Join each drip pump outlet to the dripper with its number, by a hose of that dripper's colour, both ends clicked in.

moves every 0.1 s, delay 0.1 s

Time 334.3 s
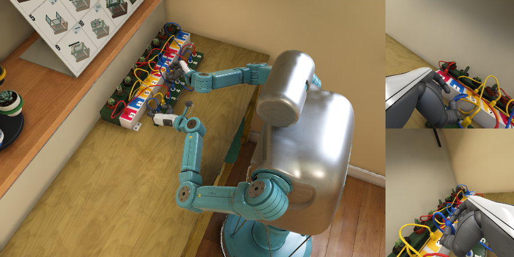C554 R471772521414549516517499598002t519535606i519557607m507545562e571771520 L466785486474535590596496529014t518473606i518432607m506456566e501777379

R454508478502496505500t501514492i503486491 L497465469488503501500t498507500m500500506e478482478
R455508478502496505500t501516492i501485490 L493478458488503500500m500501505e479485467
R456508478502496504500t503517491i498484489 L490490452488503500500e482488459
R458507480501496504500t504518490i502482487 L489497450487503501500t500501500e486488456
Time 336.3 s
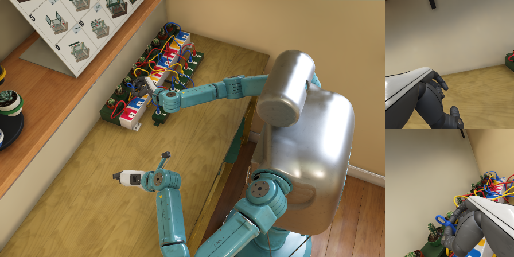C554 R436778505408537508507495600001t517535606i518557608m507545562e546769499 L448773396484590541599516504027t516482606i516424607m506456574e497742306

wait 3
L500501501
hold
R500501500
hold
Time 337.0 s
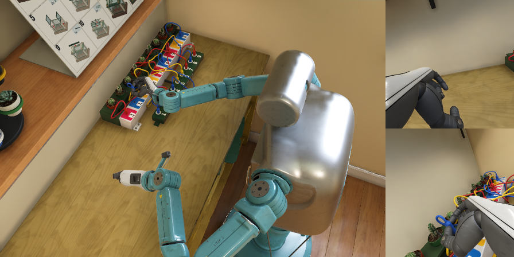C554 R436778505408537508507495600001t517535606i518557608m507545562e546769499 L448773396484590541599516504027t516482606i516424607m506456574e497743306

hold
hold
R500508489498503503500
R500516480498506506500
R499520484498506507500t501510495i502489494
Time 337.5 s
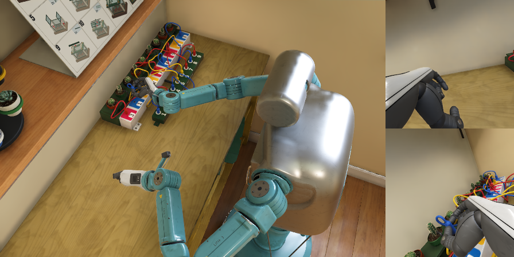C554 R436779504407536509509496600001t517535606i518557608m507545562e546770497 L448773396484590541599516504027t516482606i516424607m506456574e497743306

R498519495498505506500i502490495
R498512501
hold
hold
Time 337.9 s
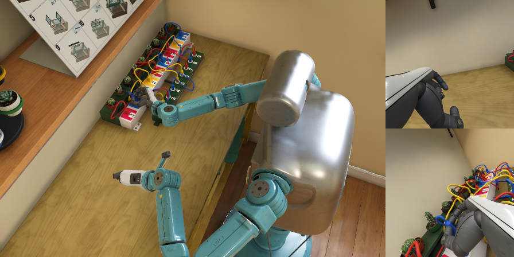C554 R435786500405529515516499599001t517535606i518558608m507545563e544773490 L448773396484590541599516504027t516482606i516424607m506456574e497743306

hold
R500502500
R500504500
R499506499
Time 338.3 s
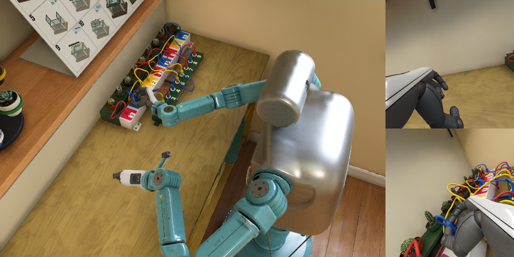C554 R435787500405529515516499599001t517535606i518558608m507545563e544773490 L448773396484590541599516504027t516482606i516424607m506456574e497743306

R499506499
R500505500i502489494
Rt502512494i503487493
Rt502514492i503485491
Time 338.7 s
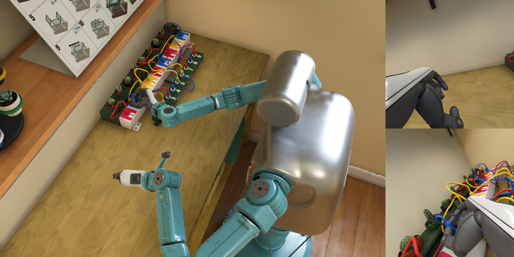C554 R435788500405529515516499599001t517535606i518557608m507545563e544773489 L448773396484590541599516504027t516482606i516424607m506456574e497742306

Rt502516491i503484490
R500504500500500498500t502519489i504482488 L500500500
R501506500500500492500t503520488i504481487
R503509500500501485500e495494501
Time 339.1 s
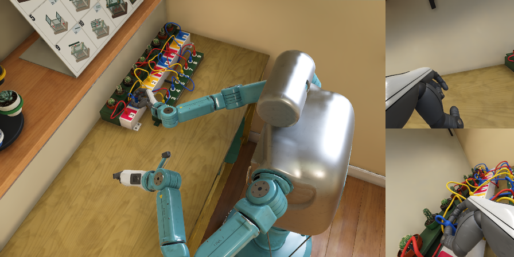C554 R435788500406531515515499599000t518536606i519557608m507545563e544773489 L448773396484590541599516504027t516482606i516424607m506456574e497743306

R503511499499501481500
R502510498499501481500
R502512498499500487500
R502514498
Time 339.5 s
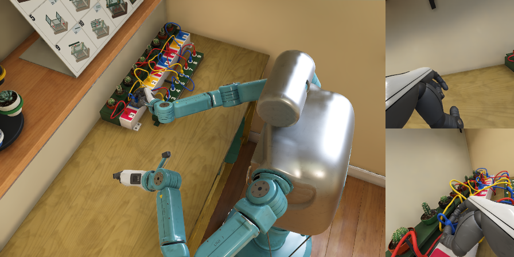C554 R436790500416552516516495599001t519536606i518558609m507545563e541769489 L448773396484590541599516504027t516482606i516424607m506456574e497743306

R503515498
R503516497
R503514498
R503511499
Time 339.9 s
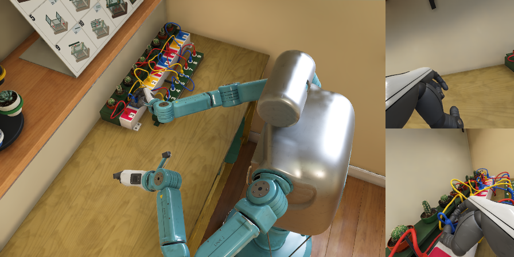C554 R436790500416553516515495599000t521537605i518558609m507545563e541769488 L448773396484590541599516504027t516482606i516424607m506456574e497743306

hold
hold
R504509498
R505507497
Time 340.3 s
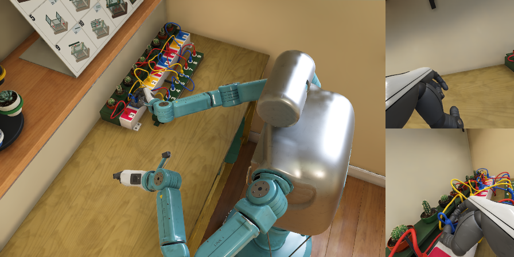C554 R436790500417553515515495599000t521536605i518558609m507545563e541769488 L448773396484590541599516504027t516482606i516424607m506456574e497743306

R504509497
R504512497
R503514498
R503516498
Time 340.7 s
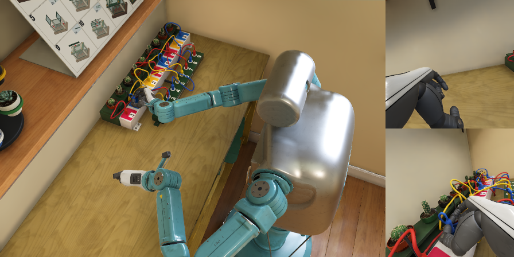C554 R436790500416553516515495599000t521537605i518558609m507545563e541769489 L448773396484590541599516504027t516482606i516424607m506456574e497743306

R503516497
R503514497
R503513498
R503511498
R503510498
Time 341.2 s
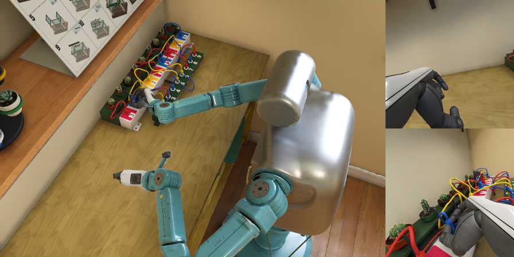C554 R436791500416553516515495599000t521537605i518558609m507545563e541770488 L448773396484590541599516504027t516482606i516424607m506456574e497743306

hold
hold
R503506498t499517490i504482487m500500501
R503502498t498507497i502492493m500499505
Rt497495500i500504498m499501507
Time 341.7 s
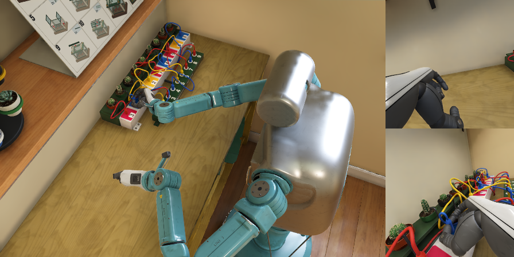C554 R436791500417553516515495599000t521537606i518558609m507545563e541770488 L448773396484590541599516504027t516482606i516424607m506456574e497743306

R503500498t497491502i499508499m499499509
R508494498t497490502i498509500m500499508
R513483497i498508500m500500502e506501512
R516471497t499497499i499502500m500500502e506498515
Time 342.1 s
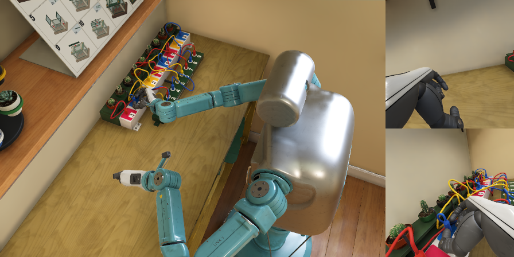C554 R439789499417554515515496599012t517528607i517567608m506544573e542770489 L448773396484590541599516504027t516482606i516424607m506456574e497743306

R517462498t500500499i500499500e503495515
R515458498e500493512
R511460498e497491508
R506475499e497493504
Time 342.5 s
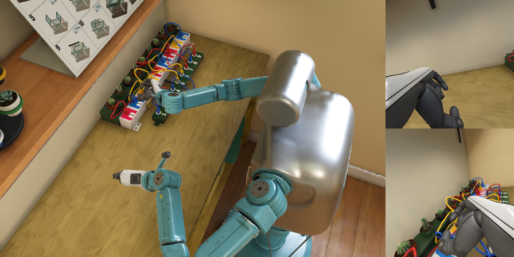C554 R446773498417554515515496599014t517527606i517567608m506544574e544769496 L448773396484590541599516504027t516482606i516424607m506456574e497743306

R502491500
hold
hold
R513497503500498500500t500497500i500503500
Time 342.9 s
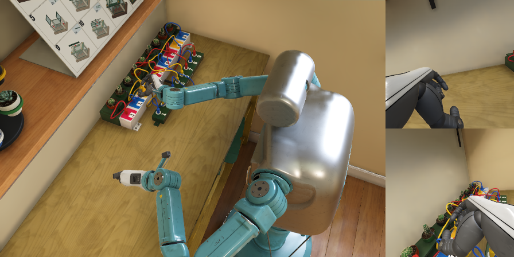C554 R447768498417554515515496599014t517527606i517567608m506544574e543767497 L448773396484590541599516504027t516482606i516424607m506456574e497742306

R528493505500494500500t499491501i499508500
R537490508500492500500t498487504i498513504
R540489509500492500500t497486509i498515510e531506532
R541488509500491500500t498490508e533503533
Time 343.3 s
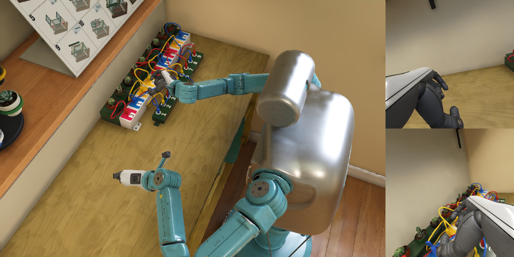C554 R459765499416554508507496600028t516517609i516577610m506544574e551770504 L448773396484590541599516504027t516482606i516424607m506456574e497742306

R541488509500491500500e534501530
R538490508500492500500t500498502e532500526
R532491506500493500500t500498502e528498521
R519495503t501499501
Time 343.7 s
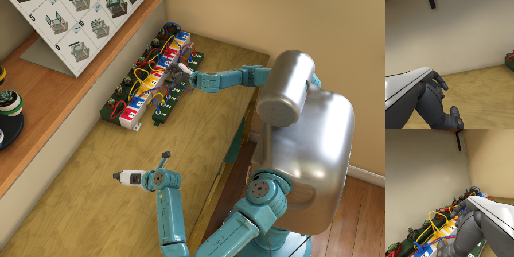C554 R476760502416554498494496600040t514509616i515585618m506544574e565771517 L448773396484590541599516504027t516482606i516424607m506456574e497743306

hold
hold
hold
R500500500
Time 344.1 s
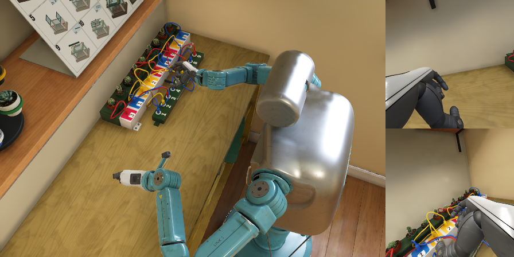C554 R479759503416554496492496600041t515508617i515585618m506544574e570771520 L448773396484590541599516504027t516482606i516424607m506456574e497743306

hold
hold
hold
hold
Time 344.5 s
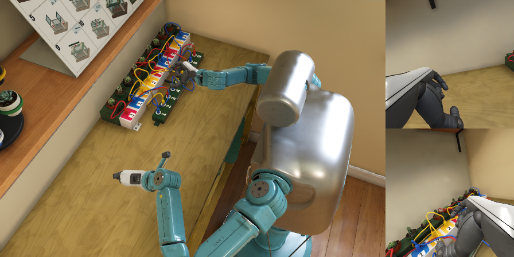C554 R479759503416554496492496600041t515508617i515585618m506544574e570771520 L448773396484590541599516504027t516482606i516424607m506456574e497743306

hold
hold
hold
hold
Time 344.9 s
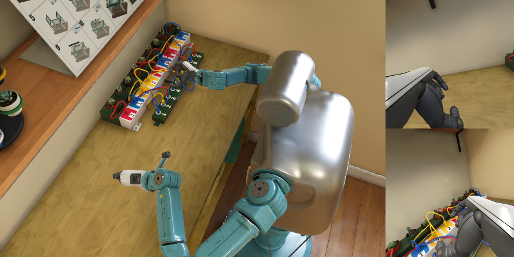C554 R479759503416554496492496600041t515508617i515585618m506544574e570771520 L448773396484590541599516504027t516482606i516424607m506456574e497743306

done
